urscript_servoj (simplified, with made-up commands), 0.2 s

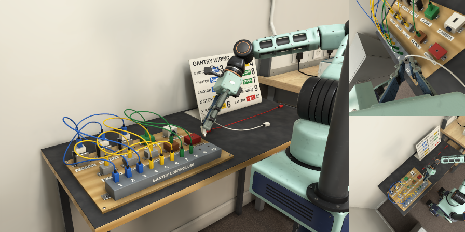R joints 79 70 88 123 -37 58 -31, 383 57 117, -8 62 -78, 84 -38 -39, 16. Torso joints 308. Base. Camera -309 676 514, 76 -53 -37, -58 -82 -1
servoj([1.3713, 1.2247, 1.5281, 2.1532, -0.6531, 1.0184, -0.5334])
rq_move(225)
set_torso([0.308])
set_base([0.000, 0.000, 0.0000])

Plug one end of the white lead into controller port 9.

servoj([1.3823, 1.2710, 1.5858, 2.2252, -0.7532, 0.9963, -0.6951])
rq_move(255)
set_base([0.000, 0.000, 0.0001])
